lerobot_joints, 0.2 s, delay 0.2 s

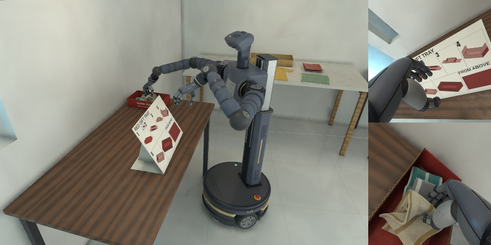R joints 80 69 -86 81 66 -66 51, 581 -511 858, -13 8 -99, 82 -55 -15, 23, tips 15 28 124, 21 66 125, 4 66 125, -12 66 121, -27 68 109. L joints 90 54 -55 130 73 -95 57, 460 171 1096, 13 -3 -99, -97 22 -14, 52, tips 15 -13 124, 21 -80 125, 4 -80 125, -13 -80 122, -28 -82 110. Torso joints 617. Base. Camera 753 1400 1703, -20 -84 -50, -97 24 -1
{"right_j1.pos": 80.3, "right_j2.pos": 69.1, "right_j3.pos": -85.5, "right_j4.pos": 80.8, "right_j5.pos": 65.7, "right_j6.pos": -65.8, "right_j7.pos": 50.9, "right_grip.pos": 24, "right_thumb_x.pos": 14.8, "right_thumb_y.pos": 28.2, "right_thumb_z.pos": 124.2, "right_index_x.pos": 21.2, "right_index_y.pos": 65.9, "right_index_z.pos": 124.9, "right_middle_x.pos": 4.1, "right_middle_y.pos": 66.2, "right_middle_z.pos": 125.1, "right_ring_x.pos": -12.4, "right_ring_y.pos": 66.3, "right_ring_z.pos": 121.2, "right_little_x.pos": -27.4, "right_little_y.pos": 68.5, "right_little_z.pos": 109.3, "left_j1.pos": 90.4, "left_j2.pos": 54.0, "left_j3.pos": -55.0, "left_j4.pos": 129.5, "left_j5.pos": 73.1, "left_j6.pos": -94.7, "left_j7.pos": 56.9, "left_grip.pos": 54, "left_thumb_x.pos": 14.7, "left_thumb_y.pos": -13.4, "left_thumb_z.pos": 124.3, "left_index_x.pos": 21.0, "left_index_y.pos": -79.6, "left_index_z.pos": 125.1, "left_middle_x.pos": 4.0, "left_middle_y.pos": -80.2, "left_middle_z.pos": 125.3, "left_ring_x.pos": -13.0, "left_ring_y.pos": -80.0, "left_ring_z.pos": 121.7, "left_little_x.pos": -27.7, "left_little_y.pos": -82.3, "left_little_z.pos": 109.5, "t1.pos": 616.8, "forward.pos": 0.0, "left.pos": 0.0, "turn_left.pos": 0.0}

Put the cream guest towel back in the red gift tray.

{"right_j1.pos": 80.8, "right_j2.pos": 70.1, "right_j3.pos": -85.0, "right_j4.pos": 82.9, "right_j5.pos": 62.5, "right_j6.pos": -65.0, "right_j7.pos": 52.8, "right_grip.pos": 40, "right_thumb_x.pos": 14.8, "right_thumb_y.pos": 18.5, "right_thumb_z.pos": 124.1, "right_index_x.pos": 21.1, "right_index_y.pos": 74.7, "right_index_z.pos": 124.9, "right_middle_x.pos": 4.1, "right_middle_y.pos": 74.5, "right_middle_z.pos": 125.1, "right_ring_x.pos": -12.4, "right_ring_y.pos": 74.9, "right_ring_z.pos": 121.2, "right_little_x.pos": -27.4, "right_little_y.pos": 76.9, "right_little_z.pos": 109.5, "left_j1.pos": 90.4, "left_j2.pos": 54.0, "left_j3.pos": -55.0, "left_j4.pos": 129.5, "left_j5.pos": 73.1, "left_j6.pos": -94.7, "left_j7.pos": 56.9, "left_grip.pos": 54, "left_thumb_x.pos": 14.7, "left_thumb_y.pos": -13.1, "left_thumb_z.pos": 124.3, "left_index_x.pos": 21.0, "left_index_y.pos": -79.0, "left_index_z.pos": 125.2, "left_middle_x.pos": 4.0, "left_middle_y.pos": -79.9, "left_middle_z.pos": 125.3, "left_ring_x.pos": -12.9, "left_ring_y.pos": -79.4, "left_ring_z.pos": 121.8, "left_little_x.pos": -27.5, "left_little_y.pos": -81.6, "left_little_z.pos": 109.5, "t1.pos": 616.8, "forward.pos": 0.0, "left.pos": 0.0, "turn_left.pos": 0.0}
